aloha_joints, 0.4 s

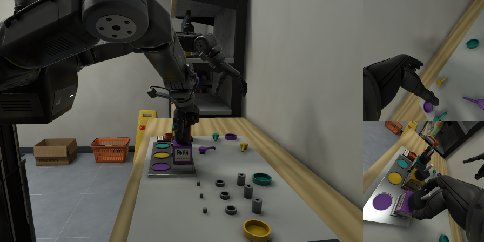R joints 113 33 -125 111 100 -27 1, 470 -29 996, 0 -1 -100, 35 94 -1, 54, tips 12 6 104, 20 72 105, 5 72 105, -8 34 55, -18 32 50. L joints 110 31 -112 76 95 -49 23, 662 131 1092, 1 0 -100, -92 40 -1, 81, tips 13 10 103, 18 -89 104, 3 -90 105, -11 -90 102, -24 -88 86. Torso joints 748. Base. Camera 379 -780 1217, 11 96 -24, 99 -11 0
[1.917, 0.548, -1.947, 1.325, 1.659, -0.848, 0.399, 1.00, 0.013, 0.010, 0.103, 0.018, -0.089, 0.104, 0.003, -0.090, 0.105, -0.011, -0.090, 0.102, -0.024, -0.088, 0.086, 1.979, 0.582, -2.181, 1.946, 1.754, -0.475, 0.014, 0.67, 0.012, 0.006, 0.104, 0.020, 0.072, 0.105, 0.005, 0.072, 0.105, -0.008, 0.034, 0.055, -0.018, 0.032, 0.050, 0.748, 0.000, 0.000, 0.000]

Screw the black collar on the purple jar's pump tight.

[1.914, 0.550, -1.949, 1.328, 1.656, -0.843, 0.401, 1.00, 0.013, 0.010, 0.103, 0.018, -0.089, 0.104, 0.003, -0.090, 0.105, -0.011, -0.090, 0.102, -0.024, -0.088, 0.086, 1.635, 0.506, -1.773, 1.542, 2.249, -1.158, -1.291, 0.67, 0.012, 0.006, 0.104, 0.020, 0.072, 0.105, 0.005, 0.073, 0.105, -0.008, 0.034, 0.055, -0.018, 0.032, 0.049, 0.750, 0.000, 0.000, 0.000]
